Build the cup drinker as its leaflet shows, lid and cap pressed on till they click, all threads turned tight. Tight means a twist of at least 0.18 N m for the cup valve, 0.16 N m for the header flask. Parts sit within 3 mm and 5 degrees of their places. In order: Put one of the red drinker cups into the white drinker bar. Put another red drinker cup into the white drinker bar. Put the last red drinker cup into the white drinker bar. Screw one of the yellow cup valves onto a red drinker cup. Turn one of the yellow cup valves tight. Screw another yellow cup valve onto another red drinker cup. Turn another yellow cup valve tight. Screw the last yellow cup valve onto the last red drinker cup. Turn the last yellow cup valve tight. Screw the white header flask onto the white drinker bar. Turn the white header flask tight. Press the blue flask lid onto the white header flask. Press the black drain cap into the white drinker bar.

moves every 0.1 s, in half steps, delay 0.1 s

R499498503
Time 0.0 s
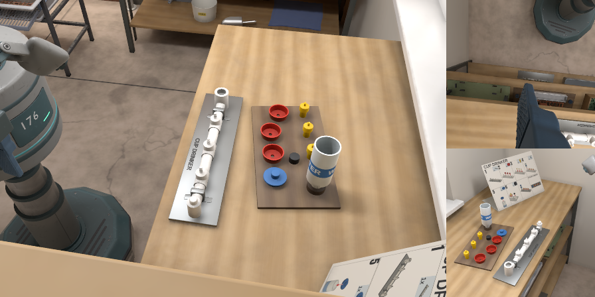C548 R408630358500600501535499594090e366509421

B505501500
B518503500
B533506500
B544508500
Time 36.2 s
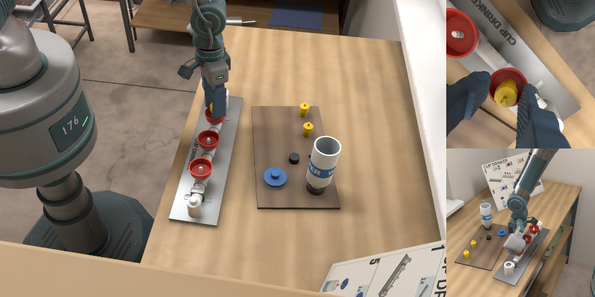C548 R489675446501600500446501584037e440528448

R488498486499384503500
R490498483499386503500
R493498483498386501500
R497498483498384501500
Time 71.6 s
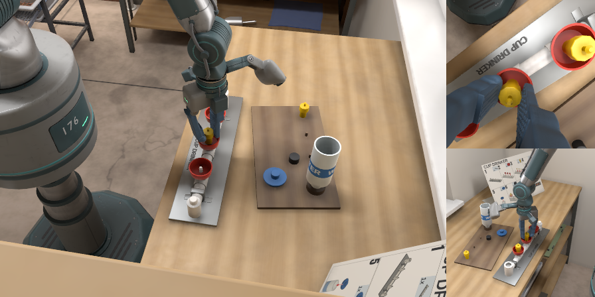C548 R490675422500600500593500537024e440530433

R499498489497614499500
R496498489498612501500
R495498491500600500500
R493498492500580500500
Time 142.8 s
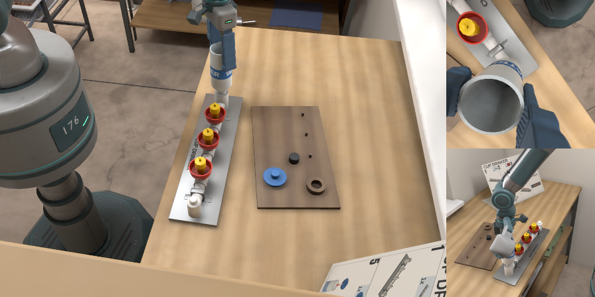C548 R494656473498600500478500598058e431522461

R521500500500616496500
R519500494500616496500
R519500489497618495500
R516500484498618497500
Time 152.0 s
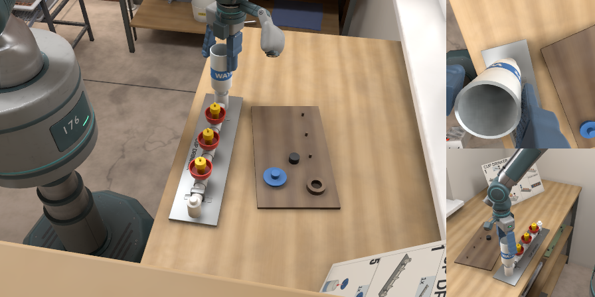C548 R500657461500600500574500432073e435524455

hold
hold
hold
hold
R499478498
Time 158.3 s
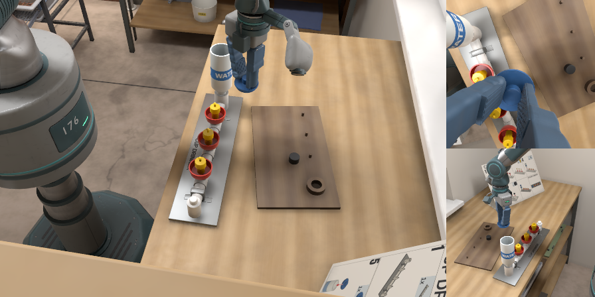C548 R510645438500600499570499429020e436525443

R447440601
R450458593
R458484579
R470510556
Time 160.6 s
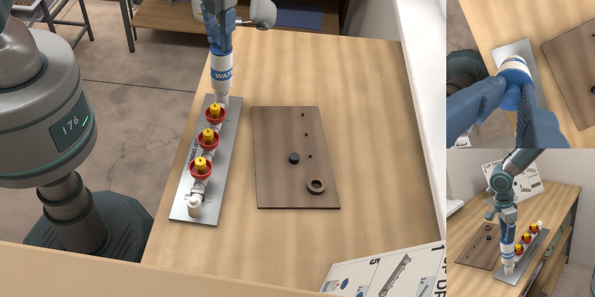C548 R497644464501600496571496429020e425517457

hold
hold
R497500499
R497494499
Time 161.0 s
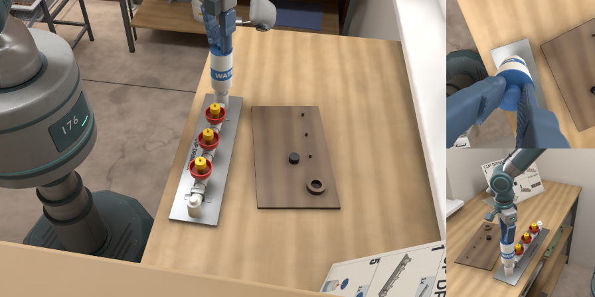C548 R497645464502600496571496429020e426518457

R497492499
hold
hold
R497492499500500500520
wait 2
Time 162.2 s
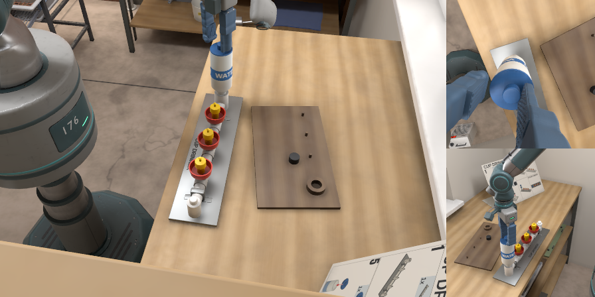C548 R497644464502600496571496429040e425517457

R501464495
R506452490
R511454482
R529476465501502502500
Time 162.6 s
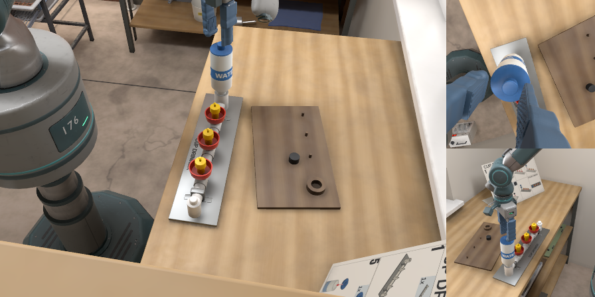C548 R498638463502600496571496430040e422515456

R547504445
R564528427
R569540419502500499500
R570548416502500499500
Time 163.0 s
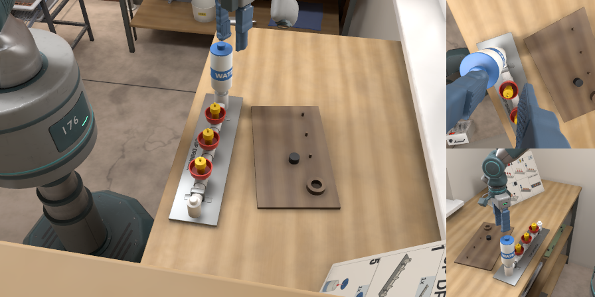C548 R508638453500600497570497429040e429520452

R571552418
R570556421
R568560422501500497500
R565566424502500499500
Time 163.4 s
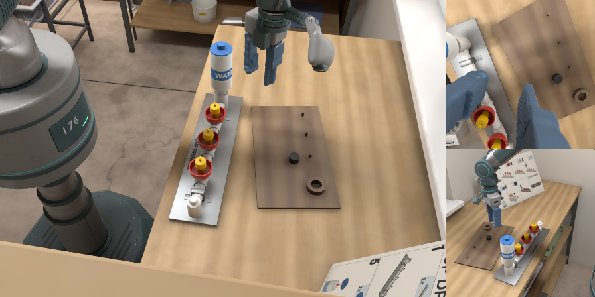C548 R523649436500600498570499429040e444532443

R561572426
R556580433
R550588442
R539592455
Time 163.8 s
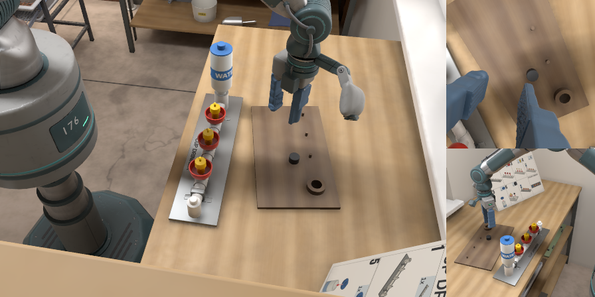C548 R538667418499600500570501429040e460556433

R526588469
R512568484
R504544495501500497500
R500520500
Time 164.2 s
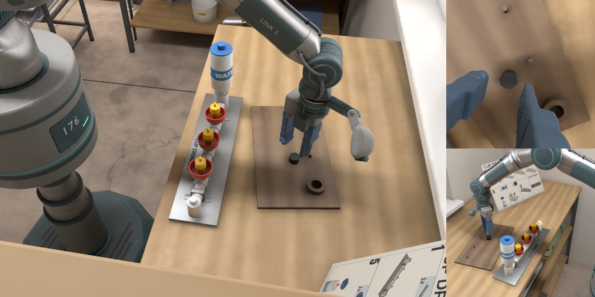C548 R543684413499600500570500429040e465569430

hold
hold
hold
hold
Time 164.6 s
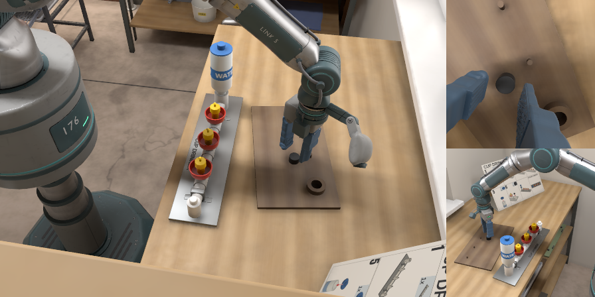C548 R544686413500600500570500429040e465570430

hold
R495510503
R491524505
R490530506
R492522507
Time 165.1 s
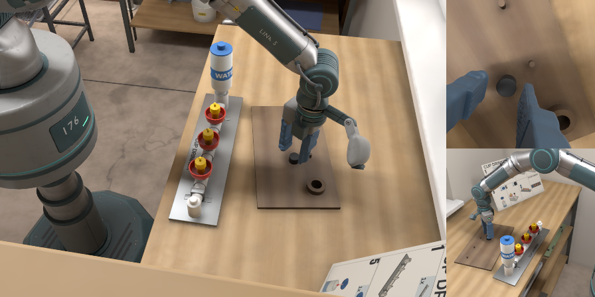C548 R543689413500600500570500429040e465571430

R495510503
hold
R497498499
hold
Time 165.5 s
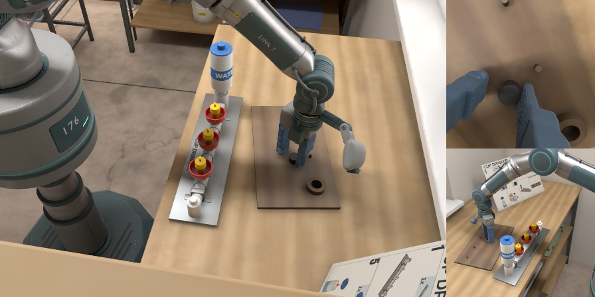C548 R542692414500600500570500429040e466572430

R498498501500500500460
hold
R497496499
hold
hold
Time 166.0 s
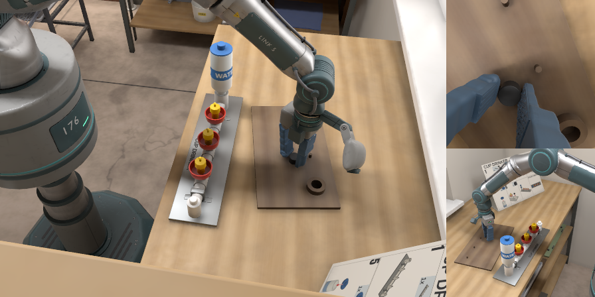C548 R542692414500600500570500429025e466573430

hold
R497494499
R497480499
R494462497
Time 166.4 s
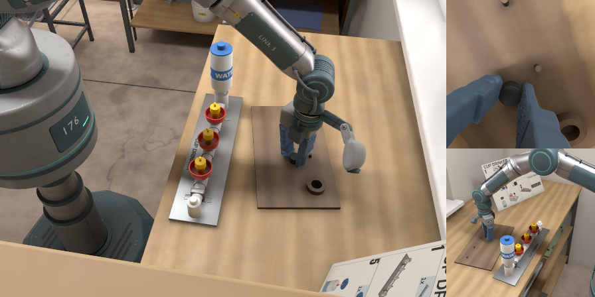C548 R542692414500600500570500429024e466572430

R473456485
R445458469
R419460452
R404460440
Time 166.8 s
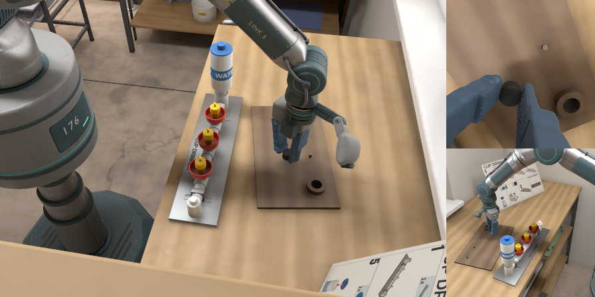C548 R532683408501600500570499429024e460558427

R397462437
R395464438
R395466438
R395468438
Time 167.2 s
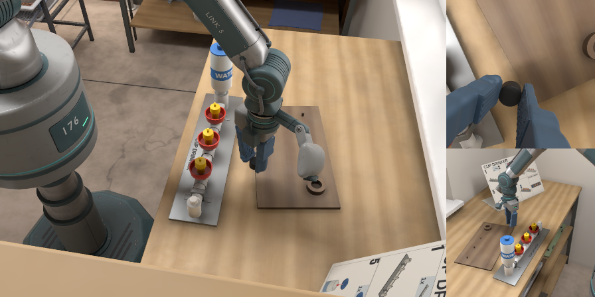C548 R510675395501600500570499429024e447543419

R394474436
R394480436
R405492442
R417504451
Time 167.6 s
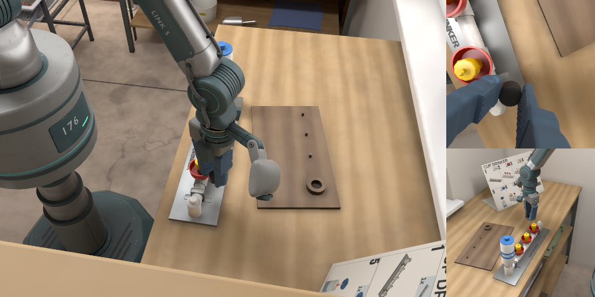C548 R488672382501600500570500429024e436534412

R444518467
R469524483
R488516495
R497504502
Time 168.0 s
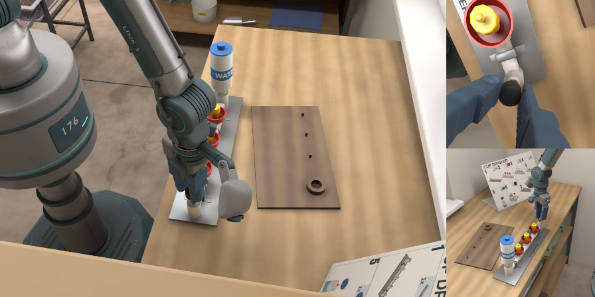C548 R480676377500600500570500429024e434534408

hold
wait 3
R499498503
R500498504
hold
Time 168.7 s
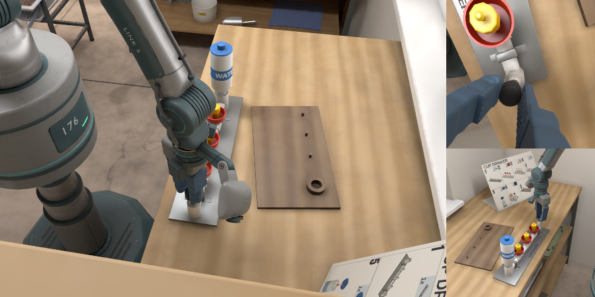C548 R481676377500600500570500429024e434535408

hold
hold
R501506502
R503514501
R503518501
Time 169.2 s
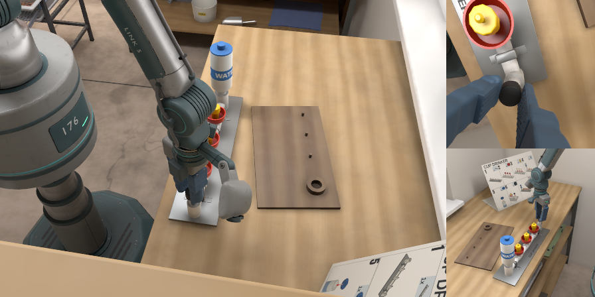C548 R481677377500600500570500429024e434535408

R501516502
R499514503
R498514501
R498516501
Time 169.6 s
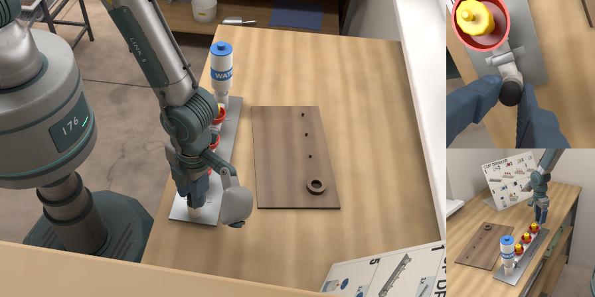C548 R481681377500600500570500429024e437538406

R498514501
R498512501
hold
hold
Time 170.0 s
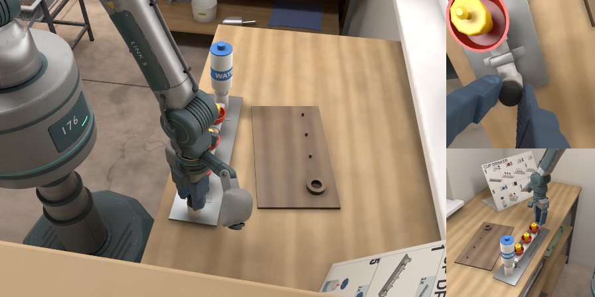C548 R482682377500600500570500429024e437539406

R498508501
R498502501
R498498501
R498494501
R498492501
hold
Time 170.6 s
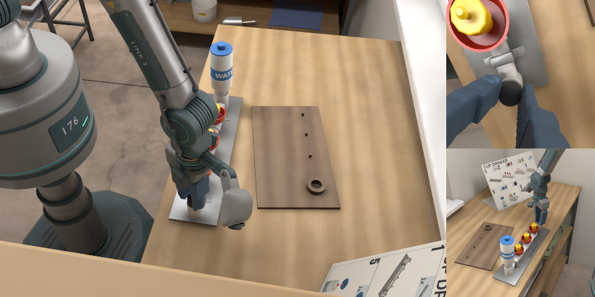C548 R482682377500600500570500429024e437539406

hold
R498492501500500500516
hold
hold
hold
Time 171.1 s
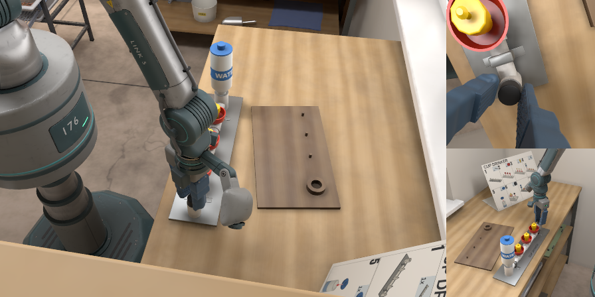C548 R482681377501600500570499429040e437538406

hold
hold
R500482500
R502460499
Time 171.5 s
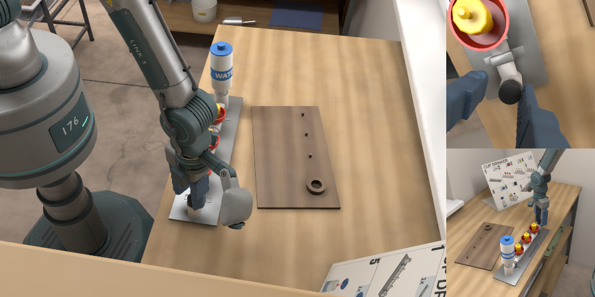C548 R482681377500600500570500429040e437538406

R500436500
R494424506
R485420511
R475422517
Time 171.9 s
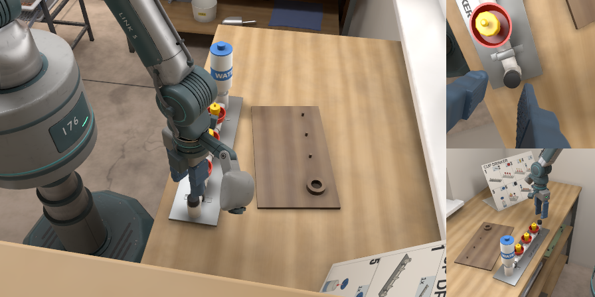C548 R481667377501600500570499429040e431531410

R468424521
R467430523
R472444520
R478460515
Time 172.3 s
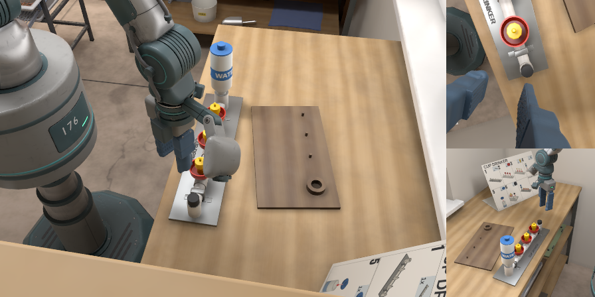C548 R474651382501600500570499429040e418519418

R489480509
hold
R500498500
hold
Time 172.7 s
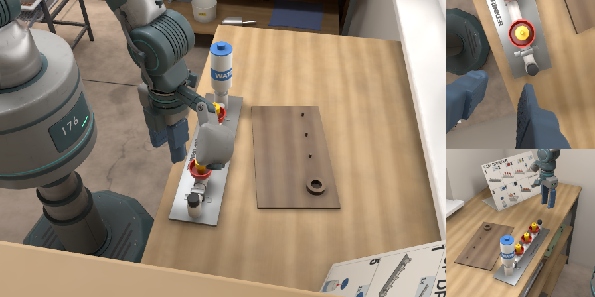C548 R473649382500600500570500429040e417517419

hold
hold
hold
hold
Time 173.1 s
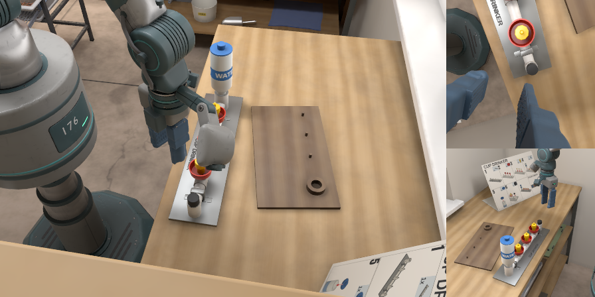C548 R473649382500600500570500429040e417517419

hold
hold
hold
hold
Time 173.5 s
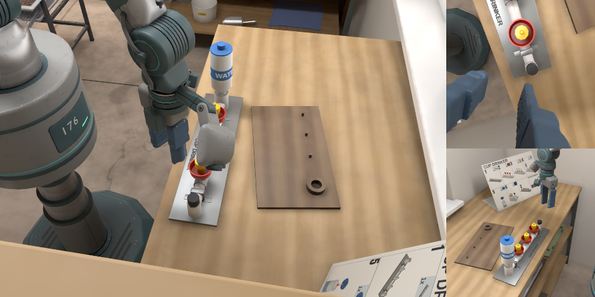C548 R473649382500600500570500429040e417517419

done
